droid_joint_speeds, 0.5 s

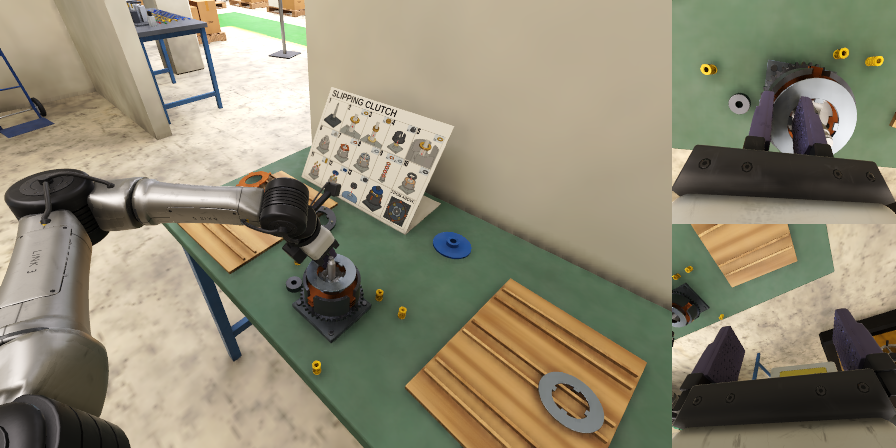R joints 129 7 -104 66 -52 99 -123, 534 1 436, 0 0 -100, 0 -100 0, 94. L joints 100 93 -104 125 -111 70 49, 417 482 135, 41 10 -91, 23 -97 0, 23. Torso joints 304. Base. Camera 203 72 612, 39 65 -65, 86 -52 0

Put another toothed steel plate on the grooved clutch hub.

[0.00, 0.00, 0.00, 0.00, 0.00, 0.00, 0.00, 0.00, -0.04, -0.03, -0.03, 0.02, -0.11, 0.00, 0.08, 0.86, 0.000, 0.000, 0.000, 0.000]
